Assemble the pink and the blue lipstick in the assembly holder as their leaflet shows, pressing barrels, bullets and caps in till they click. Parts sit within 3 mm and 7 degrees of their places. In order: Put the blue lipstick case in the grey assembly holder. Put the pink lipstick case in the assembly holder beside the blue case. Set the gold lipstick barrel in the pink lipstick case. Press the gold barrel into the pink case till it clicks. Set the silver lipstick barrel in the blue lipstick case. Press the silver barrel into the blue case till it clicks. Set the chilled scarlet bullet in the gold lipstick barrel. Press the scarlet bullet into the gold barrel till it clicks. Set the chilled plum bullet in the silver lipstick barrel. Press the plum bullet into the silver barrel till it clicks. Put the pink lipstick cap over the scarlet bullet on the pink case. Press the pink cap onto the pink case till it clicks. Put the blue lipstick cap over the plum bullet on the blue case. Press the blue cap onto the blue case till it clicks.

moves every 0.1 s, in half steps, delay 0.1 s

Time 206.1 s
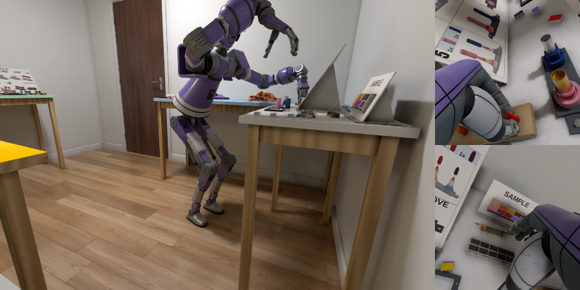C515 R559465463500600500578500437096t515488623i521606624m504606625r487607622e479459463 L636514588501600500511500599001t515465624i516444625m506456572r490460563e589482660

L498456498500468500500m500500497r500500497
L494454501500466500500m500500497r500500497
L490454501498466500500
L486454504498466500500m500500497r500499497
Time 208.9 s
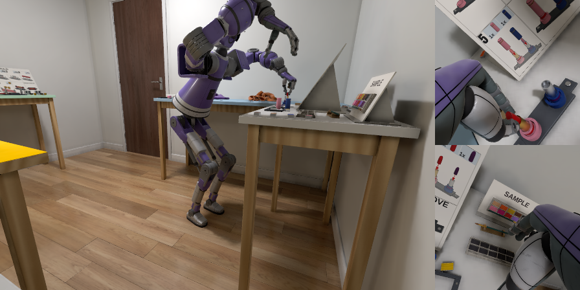C515 R559465463500600500578500437096t515488623i521606624m504606625r487607622e479459463 L616503592502600501431501572001t516465624i517444626m507455563r489457555e568433675

Lt501494498i500506498
L502500500t500501500i500501500
L502498500i500499500
Lt500501500i500498500
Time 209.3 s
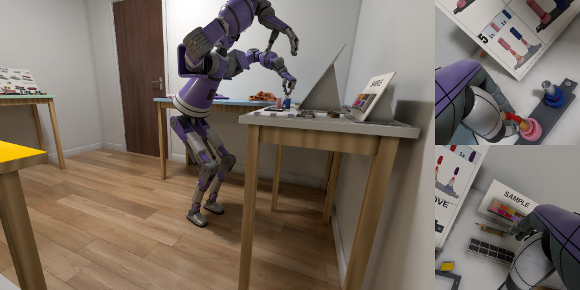C515 R559465463500600500578500437096t515488623i521606624m504606625r487607622e479459463 L616503592502600501431501572003t516467625i517443626m507455563r489457555e568433675

Lt500502500i500498500
Lt500503500i500497500
Lt500505500i499493500m500502503r500501504
L500496500t500503500m500501503r500501505
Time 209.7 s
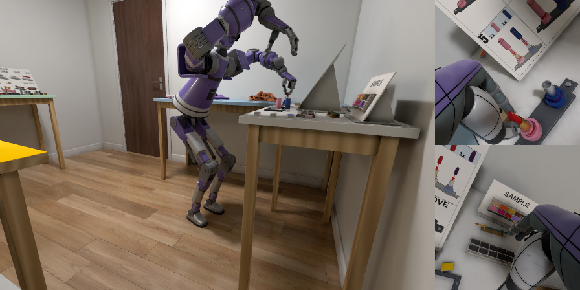C515 R559465463500600500578500437096t515488623i521606624m504606625r487607622e479459463 L616502592502600501431501572007t515469625i517440626m507455563r489457556e568433675

L502480498500500502500m500501507r500501506
L503468494500500504500m500500505r501501505
L501476494r501501505
Lm500500502
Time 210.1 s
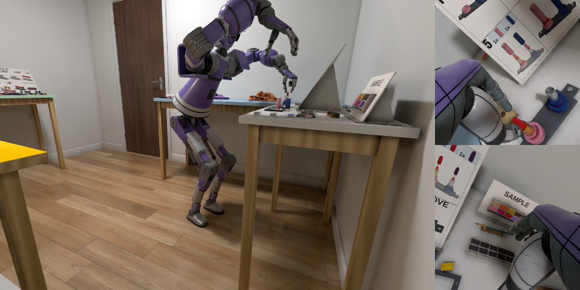C515 R559465463500600500578500437096t515488623i521606624m504606625r487607622e479459463 L617498591500600501431499572011t515472625i516434626m507456570r490459564e568433675

Lm500500502
Lm500500502
Lt500497500i500505500m499500503
Lt500494500i500507500
Li500507500
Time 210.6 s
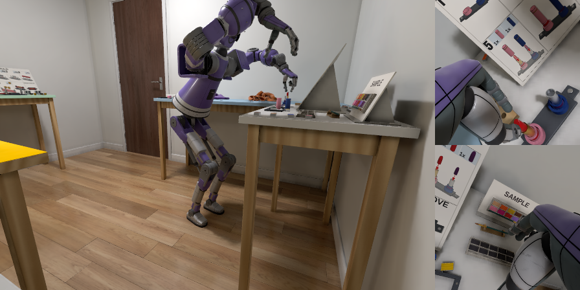C515 R559465463500600500578500437096t515488623i521606624m504606625r487607622e479459463 L617498591500600501431499572007t515469625i516438626m506457574r490459565e568433675

Lt499495500i500507500
Lt500495500i501507500
Lt500495500i501507499
Lt500495500
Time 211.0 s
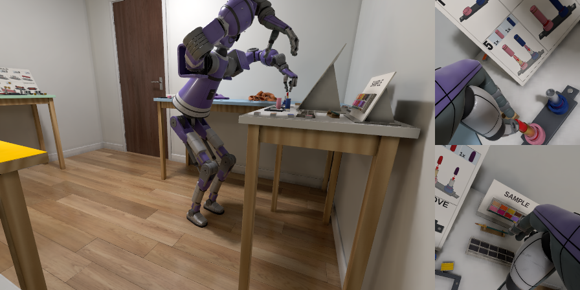C515 R559465463500600500578500437096t515488623i521606624m504606625r487607622e479459463 L617498591500600501431499572000t515463625i516445626m506457574r490459565e568433675

L500500500498510500500t500495500
L500500500498522500500t500497499i500504499
L500500498500526500500t500494498i501508498m501500497r500500498
L500502498500526500500t500495498i501506498r500500497
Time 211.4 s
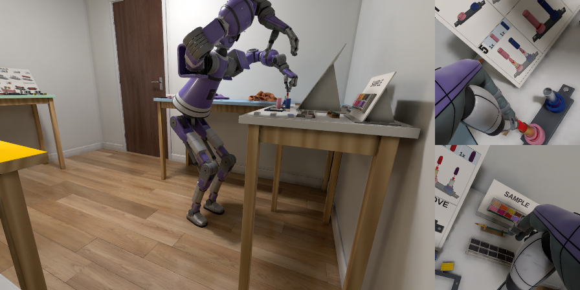C515 R559465463500600500578500437096t515488623i521606624m504606625r487607622e479459463 L617498591500600500441500581000t515460625i517449626m506457573r490459565e569435676

L498502500500526500500m500500497
L500500500500526500500m500500497r500500497
L500504500500516502500
L500510500t501496499m500500498
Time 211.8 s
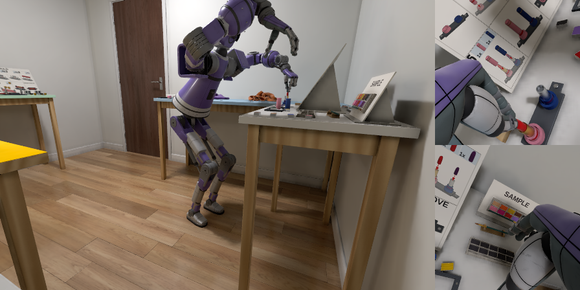C515 R559465463500600500578500437096t515488623i521606624m504606625r487607622e479459463 L616498591500600500455500589000t515460624i517449625m506456570r490459562e570438677

L498514500500500500500
L498516502t500496498i501505498r500499500
L499520504m500500499r500499499
L499526504t501496499m500499498
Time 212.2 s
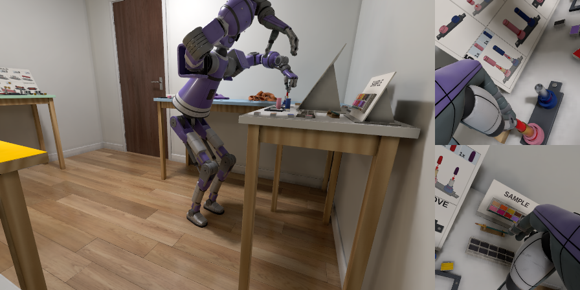C515 R559465463500600500578500437096t515488623i521606624m504606625r487607622e479459463 L616499591500600499455501589000t515458623i517450625m506456568r490459560e570439677

L498530502r500500499
L497534504
L499536504
hold
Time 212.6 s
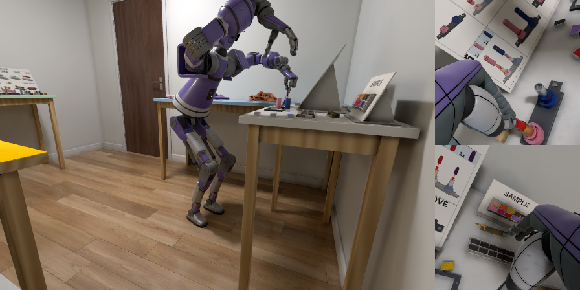C515 R559465463500600500578500437096t515488623i521606624m504606625r487607622e479459463 L616499591501600499455501589000t514457623i517449625m506455567r490459560e570439677

hold
L498522502r500500499
L500508500t501503500i500499500m500501502r500500501
L500502500t501514501i499487501m500501505r500501504
L498500500t500520501i498479501m500501507r500501506
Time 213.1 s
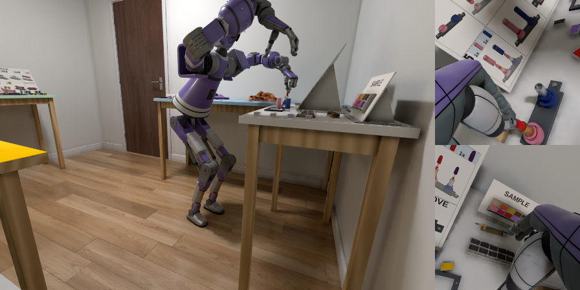C515 R559465463500600500578500437096t515488623i521606624m504606625r487607622e479459463 L616499591499600500455500589000t515461624i517446625m506456569r490459561e570440677

L498496500t500519501i498481500m500500502r500501505
L500492500t500510500m500500502
L499482504m500500502
L497474506
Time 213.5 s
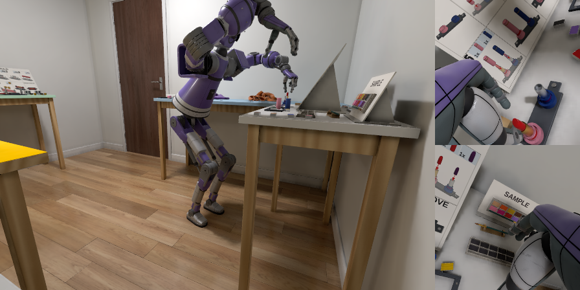C515 R559465463500600500578500437096t515488623i521606624m504606625r487607622e479459463 L616498591499600500455500589021t515479625i515428625m506457573r490460566e570439677

L497480504
hold
hold
hold
L518492498500504500500
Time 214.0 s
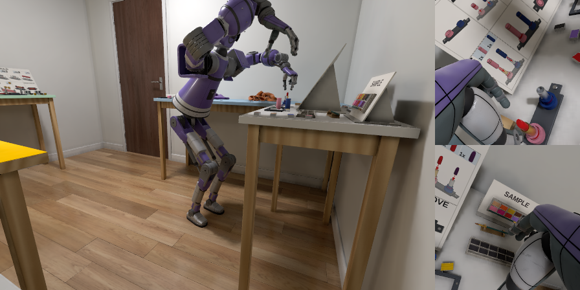C515 R559465463500600500578500437096t515488623i521606624m504606625r487607622e479459463 L616495592500600500455500589022t515479624i515427625m506457574r490460566e568438677

L540486495500508500500
L559490491500510500500
L573496485500514500500
L569500489500512500500e574652461
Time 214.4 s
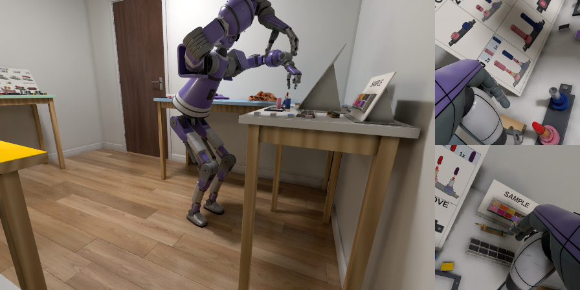C515 R559465463500600500578500437096t515488623i521606624m504606625r487607622e479459463 L623493591500600500460500592022t515479624i515427625m506457574r490460566e575445675

L557504491500508500500e562652444
L553502485500508498500
L550498482502510498500
L560498479502510498500
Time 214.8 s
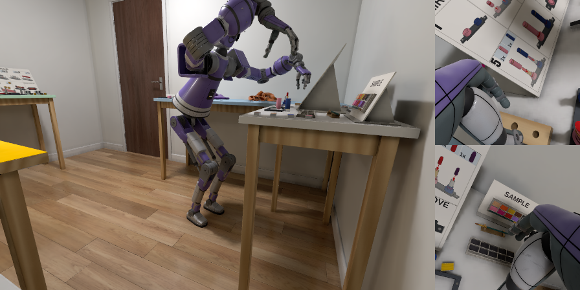C515 R559465463500600500578500437096t515488623i521606624m504606625r487607622e479458463 L638493588499600499468500595022t515479624i515427625m506457574r490460566e591476661

L583500468502514498500
L597502456502518498500
L600504447500520498500
L587514451500518498500
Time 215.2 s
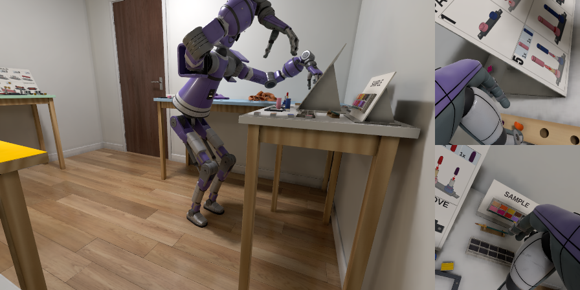C515 R559465463500600500578500437096t515488623i521606624m504606625r487607622e479458463 L656493580499600500480500598022t515479624i515427625m506457574r490460566e602479636

L568538461502516498500
L547554476501514496500
L527558489501510496500
L512542497500506498500
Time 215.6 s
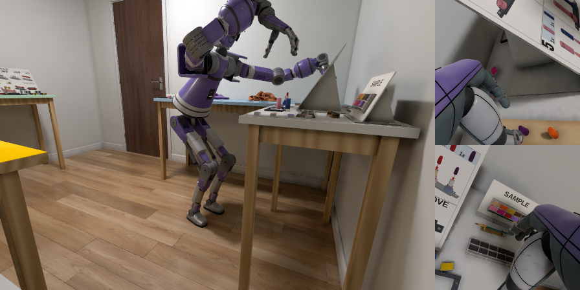C515 R559465463500600500578500437096t515488623i521606624m504606625r487607622e479458463 L669502572499600500492500600022t515479624i515427625m506457574r490460566e606475621

L504522500500504498500
hold
hold
hold
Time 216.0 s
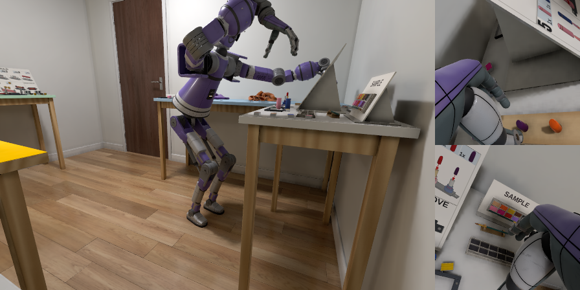C515 R559465463500600500578500437096t515488623i521606624m504606625r487607622e479458463 L670506572500600500495500600022t515479624i515427625m506457574r490460566e605476620

L502518502500498500500t500494500i500505500
L502536504
L502538502t500494500i500505500
L500528500t500495500i500506500
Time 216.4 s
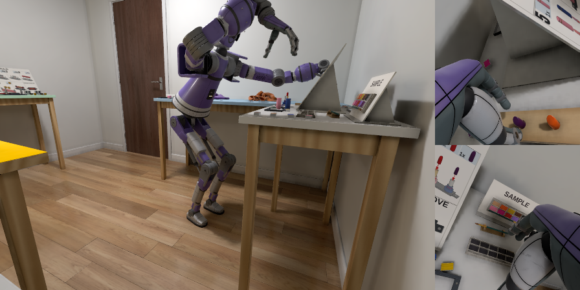C515 R559465463500600500578500437096t515488623i521606624m504606625r487607622e479458463 L670510572500600500494500600016t515475624i515431626m506457574r490460566e605478620

L500514500t500496500
L500504500t500496500i501506500
L500500500t500496500i501506500
Lt500496500i501506500
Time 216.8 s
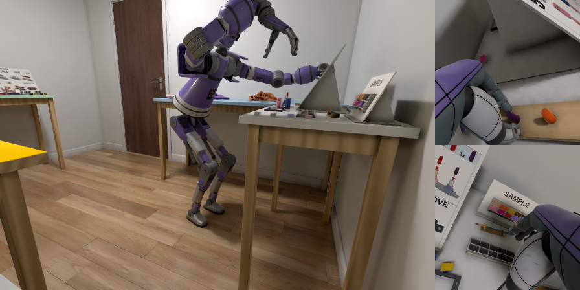C515 R559465463500600500578500437096t515488623i521606624m504606625r487607622e479458463 L670514572500600500494500600007t515469624i516438626m506457574r490460566e605480621

Lt499496500i500506500
Lt499496500i500506500
Lt500499499i500502499
Lt501495498i501506497m500500499r500500499
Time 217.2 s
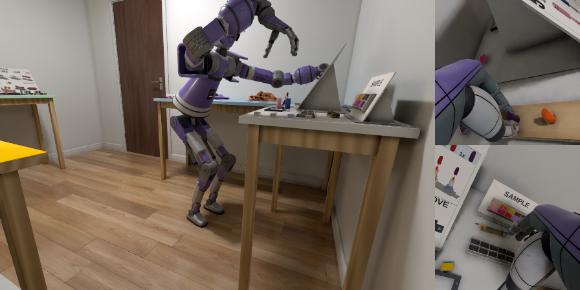C515 R559465463500600500578500437096t515488623i521606624m504606625r487607622e479458463 L670514572500600500494500600001t515466625i516443627m506457574r490460566e605480621

Lt502490497i502510496m500500497r500500497
L500496500t501489497
L500478500500496500500m500500497r500500497
L498458500500494500500i501510497m500500497r500500497
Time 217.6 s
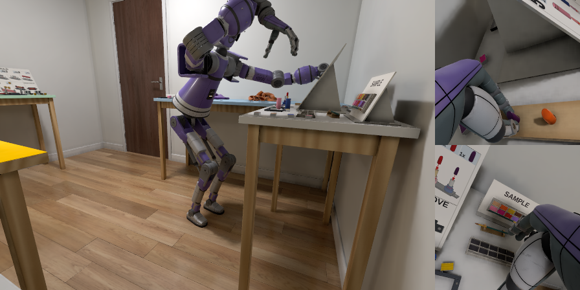C515 R559465463500600500578500437096t515488623i521606624m504606625r487607622e479458463 L670513573500600500493500600000t515465624i516444625m506457572r490460563e605479621

L491438505500492500500m500500497r500500497
L479426513500490500500i502510496m500500497r500500497
L457436527500488500500t501489497m500500497r500499497
L430458539500486500500i502510496m500500497e476520598
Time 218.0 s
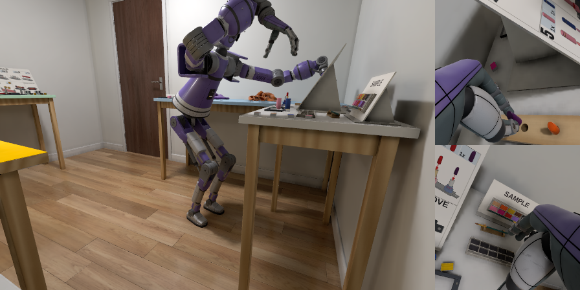C515 R559465463500600500578500437096t515488623i521606624m504606625r487607622e479458463 L667499574500600500486500599000t515465624i516444625m506456568r490460559e604478629

L410480535500486500500m500500497r500499498
L394494525500486502500
L392500507498486502500m500499498r499499499
L390502493498486502500
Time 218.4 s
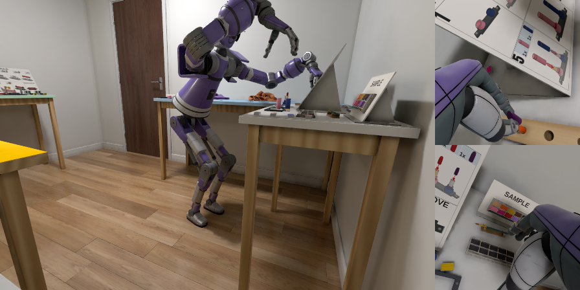C515 R559465463500600500578500437096t515488623i521606624m504606625r487607622e479459463 L650495581501600501477500597000t515465624i517444625m507456565r490459557e598481647

L389502485498486502500
L391502485500488502500t502489496m500499499r500499499
L402502486500488504500
L412502487499490504500
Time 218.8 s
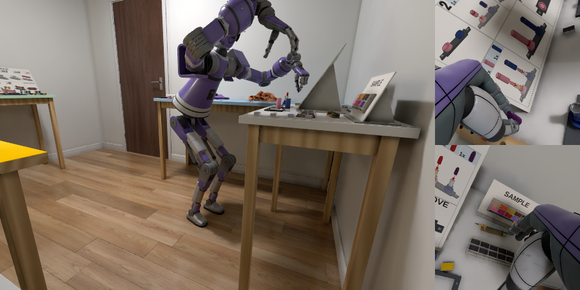C515 R559465463500600500578500437096t515488623i521606624m504606625r487607622e479459463 L623495579501600501466499594000t515465624i517444625m507455563r489457556e588474665

L428500489498492502500e480454531
L447500492498494502500
L471500495498496502500
hold
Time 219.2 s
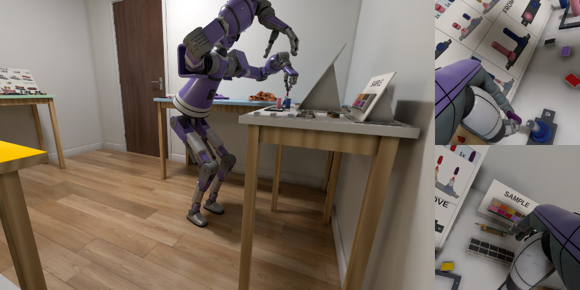C515 R559465463500600500578500437096t515488623i521606624m504606625r487607622e479459463 L609495577500600500460500592001t515465624i517444625m507454563r490457555e585466670

hold
hold
L500512500
L502524502
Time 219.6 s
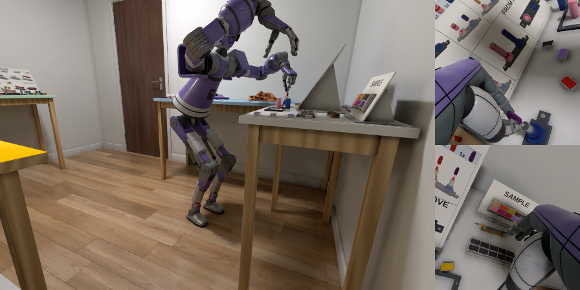C515 R559465463500600500578500437096t515488623i521606624m504606625r487607622e479459463 L609496577500600500460500592001t515465624i517444625m507454563r490457555e584465670

L502524502
L500518500
L500514500
L500512500
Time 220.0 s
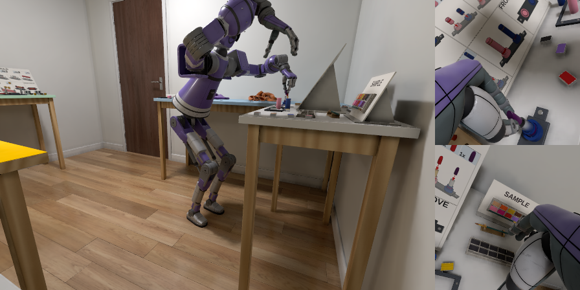C515 R559465463500600500578500437096t515488623i521606624m504606625r487607622e479459463 L609500577499600500460500592001t515465624i517444625m507454563r490457555e583461671

L500512500
L500510500
L502506500
hold
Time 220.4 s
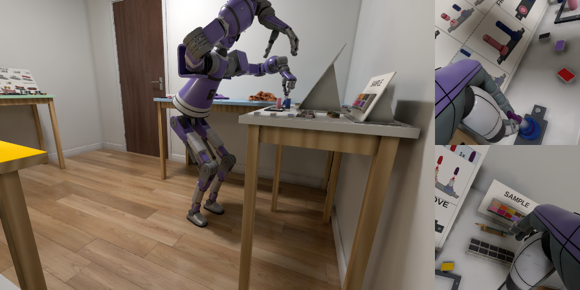C515 R559465463500600500578500437096t515488623i521606624m504606625r487607622e479459463 L609503577500600500460500592001t515465624i517444625m507454563r490457555e582460672

hold
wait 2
Lt501495498i501505498
L500498500t501500500i500501500
Lt500501500i500499500
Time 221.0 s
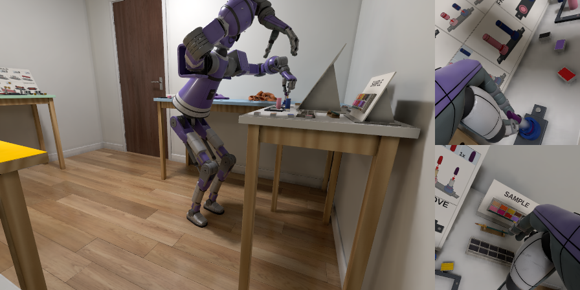C515 R559465463500600500578500437096t515488623i521606624m504606625r487607622e479459463 L609503577500600500460500592001t516465624i517443625m507454563r490457555e582460672

Lt500501500i500499500
Lt500502500i500498500
L500498500t500502500i500497500
Lt500504500i499495500m500502503r500501504
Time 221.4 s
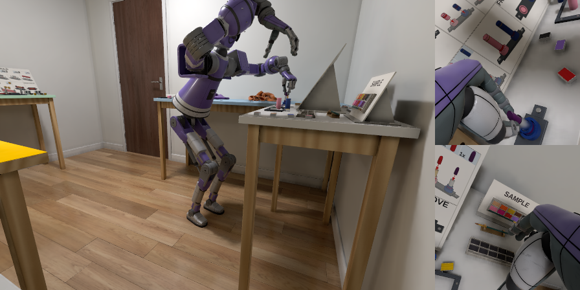C515 R559465463500600500578500437096t515488623i521606624m504606625r487607622e479459463 L609503577500600500460500592004t516467624i517441626m507454563r490457555e582460672

L500498500500502500500i499495500m500501504r500501505
L500496498500512500500m500501507r500501505
L500490496500522500500m500500504r500501505
L498486496500526500500r500501505
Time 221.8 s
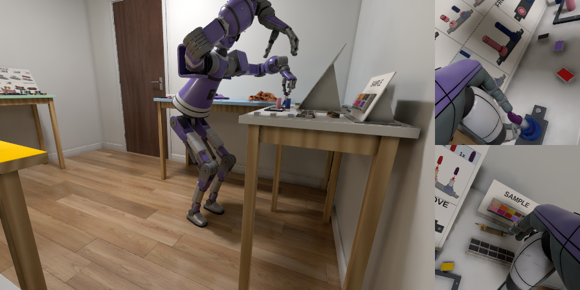C515 R559465463500600500578500437096t515488623i521606624m504606625r487607622e479459463 L609502577500600500463500593010t515471624i516436626m507456568r490458560e583461671

L498486496500526500500i499500500m500500502r500501504
L497484494502528500500
L500486496502524500500m500500502
L500492498500514500500m499500502
